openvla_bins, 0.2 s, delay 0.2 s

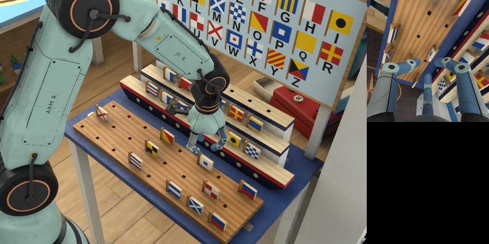R 55 60 1141, -1 66 75, 67 -55 49, 35, tips 0 -26 146, 22 13 147, -22 13 147. Base. Camera 1733, 2 -72 -69

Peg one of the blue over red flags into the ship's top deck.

136 158 109 130 127 128 62 128 128 128 128 128 128 128 128 128 128 128 128
